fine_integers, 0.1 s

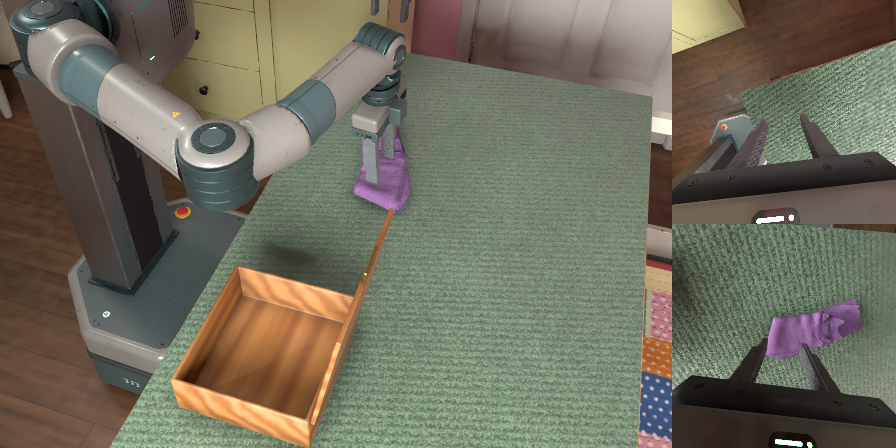R 595 -71 84, 2 10 -99, 10 99 11, 60. L 473 360 143, 0 0 -100, 99 -12 0, 60. Base. Camera 868 -1028 945, -25 65 -72, 94 35 0
59514,-7081,8364,1573,31171,1643,5973,47305,36013,14291,23500,20814,58,6005,0,0,0

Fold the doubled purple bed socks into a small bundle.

59930,-9091,8377,2671,31125,1881,5973,47280,36105,14258,23494,20821,62,6005,-3,13,3
